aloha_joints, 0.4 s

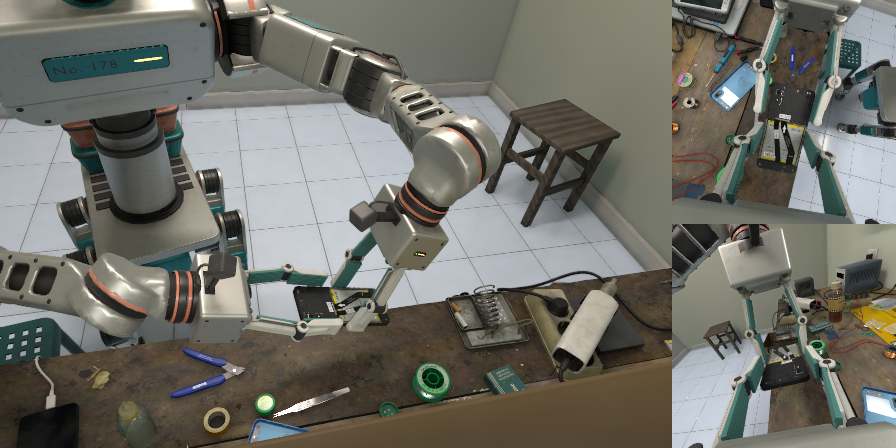R joints 91 4 -57 61 -96 57 -59, 764 174 154, 16 92 -35, 98 -19 -5, 70. L joints 111 24 -67 47 -126 124 -117, 770 221 141, -7 -40 -91, -99 17 0, 67. Torso joints 136. Camera 1110 -15 685, -62 36 -69, 45 89 7
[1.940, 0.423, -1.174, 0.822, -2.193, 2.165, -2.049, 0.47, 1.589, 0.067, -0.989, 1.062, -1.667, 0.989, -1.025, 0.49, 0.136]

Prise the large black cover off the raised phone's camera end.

[1.940, 0.423, -1.173, 0.823, -2.193, 2.166, -2.048, 0.38, 1.575, 0.075, -0.991, 1.073, -1.668, 0.983, -1.027, 0.47, 0.136]
